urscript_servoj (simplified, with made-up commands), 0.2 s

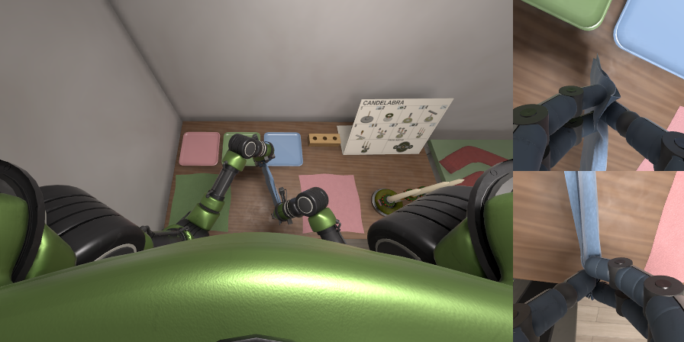R joints -25 -39 136 33 -88 100, 203 -114 160, 8 -8 -99, 26 -96 10, 0, tips 0 -11 144, 12 -2 145, -12 2 145. L joints -29 -3 108 28 -71 137, 432 -34 161, 6 -6 -100, 33 -94 7, 0, tips 0 8 144, 12 -2 146, -12 -1 146. Torso joints 718. Base. Head 0 69. Camera 87 -1 937, 36 0 -93, 0 -100 0
right: servoj([-0.4321, -0.6863, 2.3755, 0.5833, -1.5335, 1.7381])
right: rq_move(255)
right: set_thumb([0.000, -0.011, 0.144])
right: set_index([0.012, -0.002, 0.145])
right: set_middle([-0.012, 0.002, 0.145])
left: servoj([-0.5089, -0.0486, 1.8887, 0.4846, -1.2312, 2.3866])
left: rq_move(255)
left: set_thumb([0.000, 0.008, 0.144])
left: set_index([0.012, -0.002, 0.146])
left: set_middle([-0.012, -0.001, 0.146])
set_torso([0.718])
set_base([0.000, 0.000, 0.0000])
set_head([-0.0016, 1.1994])

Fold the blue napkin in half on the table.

right: servoj([-0.2724, -0.6549, 2.3687, 0.5513, -1.6955, 1.5271])
right: set_thumb([0.000, 0.019, 0.125])
right: set_index([0.012, -0.024, 0.131])
right: set_middle([-0.012, -0.022, 0.131])
left: servoj([-0.5084, -0.0848, 1.9114, 0.4278, -1.1158, 2.5010])
left: set_thumb([0.000, -0.023, 0.124])
left: set_index([0.012, 0.023, 0.131])
left: set_middle([-0.012, 0.022, 0.131])
set_base([0.000, 0.000, -0.0001])
